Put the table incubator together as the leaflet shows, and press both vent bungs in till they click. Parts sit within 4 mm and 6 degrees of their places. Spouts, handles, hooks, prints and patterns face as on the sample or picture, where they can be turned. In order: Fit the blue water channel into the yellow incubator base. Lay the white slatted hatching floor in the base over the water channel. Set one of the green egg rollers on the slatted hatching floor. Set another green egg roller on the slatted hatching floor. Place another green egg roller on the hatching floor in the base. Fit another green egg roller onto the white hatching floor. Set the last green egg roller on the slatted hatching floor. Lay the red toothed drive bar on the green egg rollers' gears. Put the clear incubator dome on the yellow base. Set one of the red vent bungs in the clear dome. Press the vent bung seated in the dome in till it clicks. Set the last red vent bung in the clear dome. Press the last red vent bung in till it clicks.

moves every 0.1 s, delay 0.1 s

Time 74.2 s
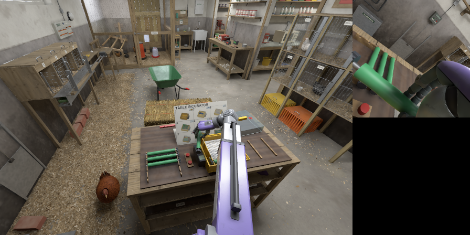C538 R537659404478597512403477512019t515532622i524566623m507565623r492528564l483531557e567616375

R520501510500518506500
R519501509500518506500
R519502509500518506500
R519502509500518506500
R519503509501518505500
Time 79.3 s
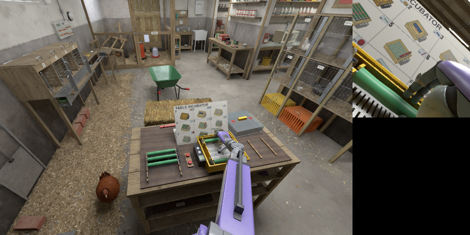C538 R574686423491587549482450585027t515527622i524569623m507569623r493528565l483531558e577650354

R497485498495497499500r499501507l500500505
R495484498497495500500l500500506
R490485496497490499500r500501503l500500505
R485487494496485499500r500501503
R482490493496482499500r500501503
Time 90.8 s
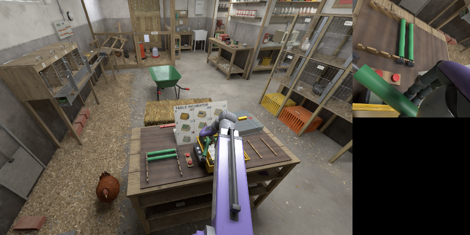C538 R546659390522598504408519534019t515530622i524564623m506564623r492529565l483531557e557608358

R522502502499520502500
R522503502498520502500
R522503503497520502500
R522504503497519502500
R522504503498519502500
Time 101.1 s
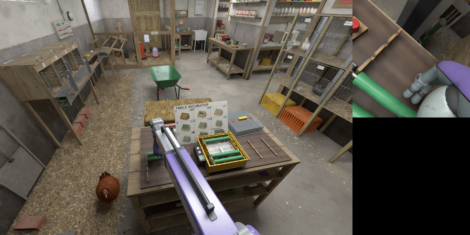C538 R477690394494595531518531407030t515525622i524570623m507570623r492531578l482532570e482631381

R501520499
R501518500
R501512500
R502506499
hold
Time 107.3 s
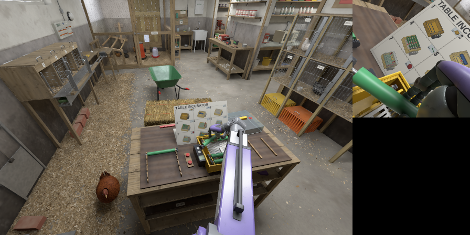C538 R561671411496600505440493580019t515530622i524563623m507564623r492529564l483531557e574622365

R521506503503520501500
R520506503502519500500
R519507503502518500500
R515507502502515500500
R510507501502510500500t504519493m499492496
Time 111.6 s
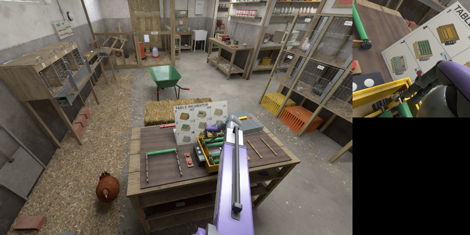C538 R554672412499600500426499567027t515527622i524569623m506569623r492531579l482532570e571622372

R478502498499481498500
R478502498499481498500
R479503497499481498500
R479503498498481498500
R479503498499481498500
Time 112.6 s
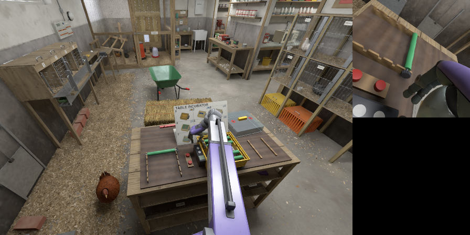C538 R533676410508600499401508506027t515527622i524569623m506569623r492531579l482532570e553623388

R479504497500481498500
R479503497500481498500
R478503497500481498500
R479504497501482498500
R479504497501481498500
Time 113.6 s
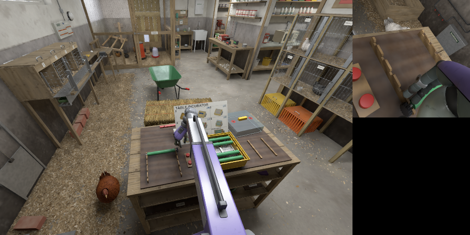C538 R509681408514598511424518438027t515527622i524569623m506569623r492531579l482532570e525626398

R479504497501481499500
R479504497502481499500
R480503497502481499500
R480503497502481499500
R480504496503481499500
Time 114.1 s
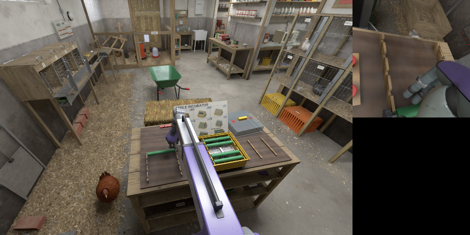C538 R499683407512598517447521418027t515527622i524569623m506569623r492531579l482532570e509627399

R480504496503481499500
R481503497502481499500
R480503497502481500500
R480504497502481500500
R481504497503482500500
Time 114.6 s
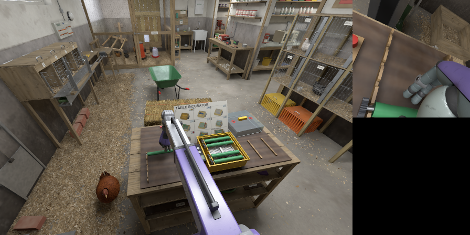C538 R487686406505597525483526405027t515527622i524569623m506569623r492531579l482532570e494629397

R481504497503482500500
R481503497502482500500
R483503497502484500500
R488502497502488501500
R493501498501492501500
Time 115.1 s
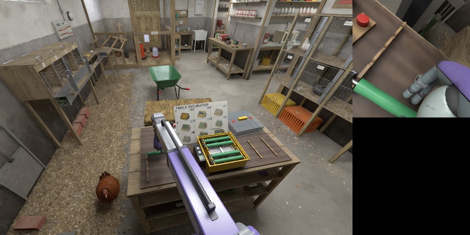C538 R476688405496595530513530406027t515527622i524569623m506569623r492531579l482532570e481630393

hold
R500499500500499500500
hold
hold
R502504499t500499500m500501500
R502510499501500501500t500497500i499502499m500502500
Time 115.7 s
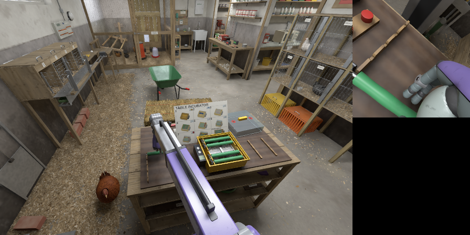C538 R475688405494595530518530406027t515527622i524569623m506569623r492531579l482532570e479630392

R502516499
R501519499
R501517500i500501500
R501512500
hold
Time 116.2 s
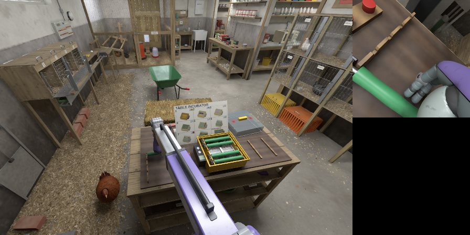C538 R475697405494595531518531407032t515524622i523571623m506571623r492531579l482532570e479637392

R501501499
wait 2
Rt500502500m500499500
Rt500505500i500497500m500496500
Rt500505500
Rt500505500i500496500m500496500
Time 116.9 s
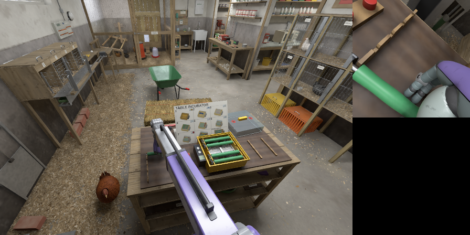C538 R475698405494595531518531407031t515525622i524571623m506570623r492531579l482532570e479639392

Rt500504500i500496500m500496500
Rt500504500i500496500m500496500
Rt500499500i500496500m500501500
Rt500504499i500499500m500498500
Rt501512496i499496499m500494498r500500497l501500498
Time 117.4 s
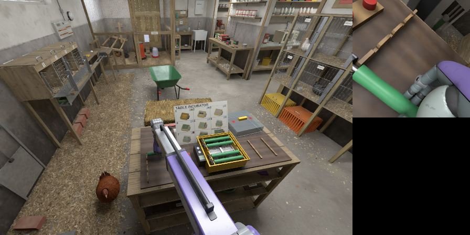C538 R475698405494595531518531407022t515529623i524566623m506566623r492531579l482532570e479639392

Rt502519493i499493498m500491497r500499496l501499496
R501498499t502520492i499491498m499490496r500499496
R501491499i499490498m499489496r500499496l501499496
R501482500r500499496l501500496
R502468500500501500500r500499496l501500496
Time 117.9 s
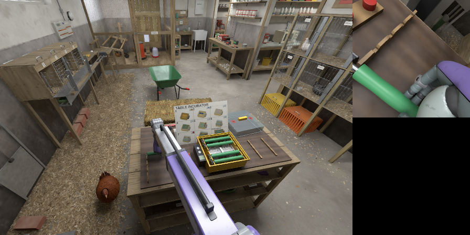C538 R475697405494595531518531407019t515532621i524566623m506565623r492530574l483531566e479638391

R504457499500502500500t502518493r500499496l501500496
R508450499499506500500r500499496l501500496
R513448499499511500500r500499496l501500496
R518455500499516500500r500499496l500500497
R521464500498519500500
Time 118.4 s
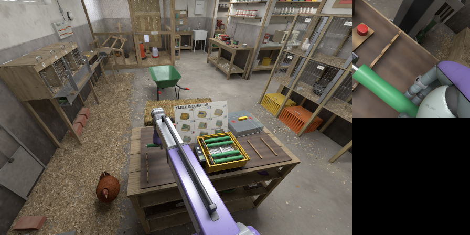C538 R478675405496595530510531405019t515531621i524565623m506565623r492528568l484531559e483619392

R522474500498519500500r500500497
R522480499498519500500
R522485499498519500500
R523488500498520500500r500501498
R523491500498520500500
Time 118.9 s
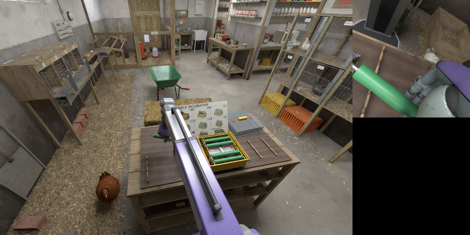C538 R489662405506596527477527407019t515531621i524565623m506565623r492528565l483531557e496608394

R522494500499519501500
R523495500499519501500
R523496499499519501500
R523497499499519501500
R523498500499520501500
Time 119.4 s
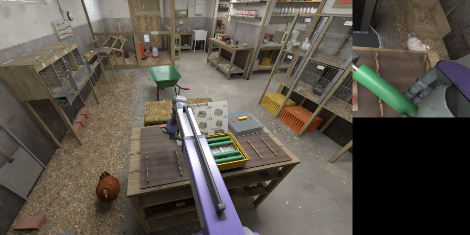C538 R501659405513597520445524420019t515531621i524565623m506565623r492529565l483531557e511606394

R522499500500519501500
R522501500501519501500
R523501499501519502500
R523501499501519502500
R523502499501519502500
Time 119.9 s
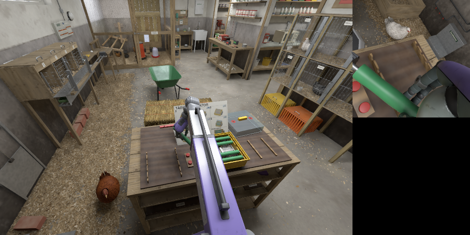C538 R513659405517597514420522445019t515531621i524565623m506565623r492529565l483531557e526607391

R522502499502519502500
R522502500502519503500
R522502499502519503500
R523502499501519503500
R523502499501519502500t501518494m500489495r499500498
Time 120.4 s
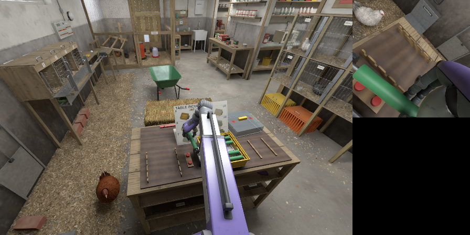C538 R524661404517598511405519477019t515531621i524565623m506565623r492529565l483531557e540608384

R523502500500519502500
R522502500500519503500
R523502500501519503500
R523502499501519502500
R523502499500519502500
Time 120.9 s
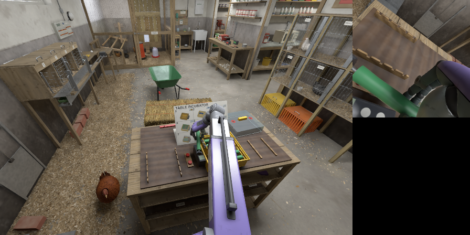C538 R536662404515599505402514512019t515531622i524565623m507565623r492529564l483531557e553611377

R523502499500519502500
R523502500500519502500
R522502500500519503500
R522503500500519503500
R522503499499520502500
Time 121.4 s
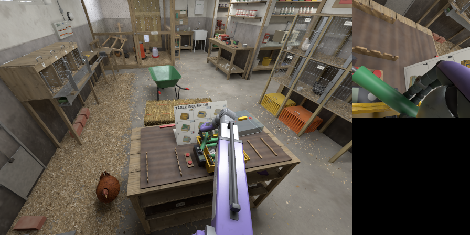C538 R548664404511599500411510545019t515531622i524565623m507565623r492529564l483531557e563613371

R522503499499519501500
R523504499499519502500
R523505500499519502500
R523505500499520501500t503519493m499490496
R522504499500520501500
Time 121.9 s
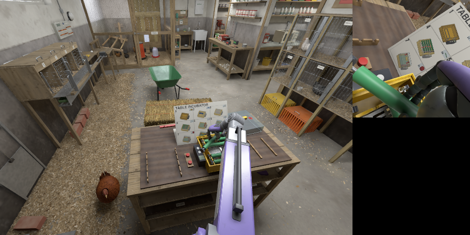C538 R560666404506600495433507574019t515531622i524565623m507565623r492529564l483531557e570615365

R522505499501519501500
R522507499502519500500
R522509499502519500500
R521510499502518500500
R519512499502516500500
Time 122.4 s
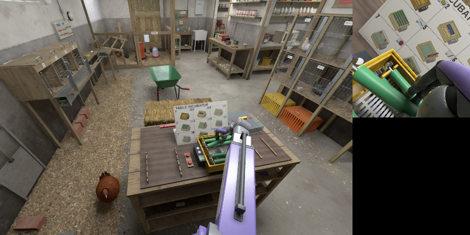C538 R570670404502600495460505591019t515531622i524565623m506565623r492529564l483531557e575619359

R513513499501512500500
R507512499501507500500
R503507500
R501502500500501499500
hold
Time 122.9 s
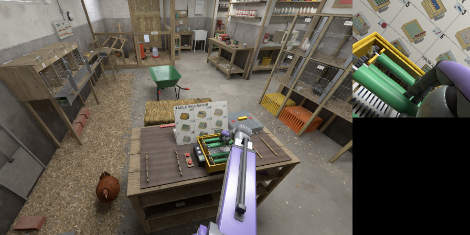C538 R578676404500600497481503598019t515531622i524565623m506565623r492529564l483531557e576624356

R500499499
hold
hold
R499500500
hold
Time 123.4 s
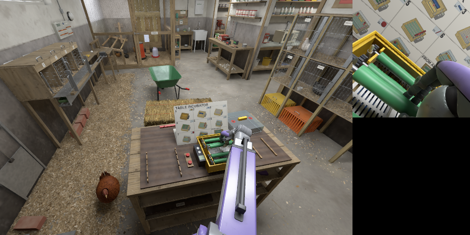C538 R578676404501600497481503598019t515531622i524565623m506565623r492529564l483531557e576624356

hold
hold
R500502499499500502500
R500506499499499503500
R500512499
R500517499500499502500
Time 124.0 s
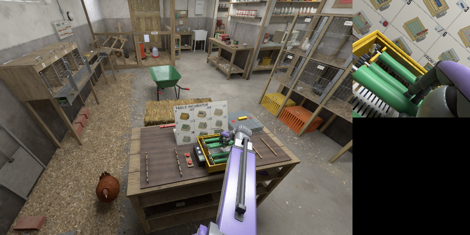C538 R578679404499600496480504598019t515531622i524565623m506565623r492529564l483531557e577626356

R500519499500500501500
R500517500
R499513500
R499509500
R500504499
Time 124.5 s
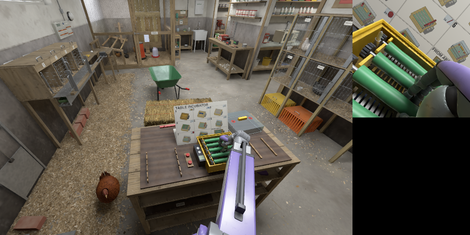C538 R577688404498600496480504598019t515531622i524565623m506565623r492529564l483531557e577633357

R500501499
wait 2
R500500500t501510498i499495499m500495499r500500499
R500499500t501500500i500499500m500499500r500500501
Rt500499500i500501500m500501500r499500500
R500500499i500501500r500500499
Rt500500499i500501500m500501500r500500499
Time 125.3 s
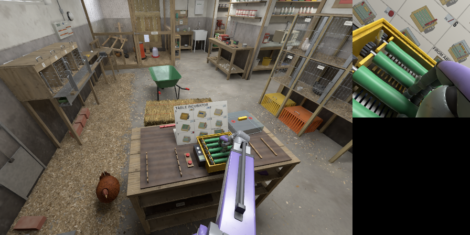C538 R578688404498600496480504598022t515528622i524566623m507566623r492528565l483531557e577634357

R500498499t500499500i500501500m500501500
R500491500t500498500i500502500m500502500
R499484500
R494477501r500500503l500500502
R487473501501499500500r500500505l500499506
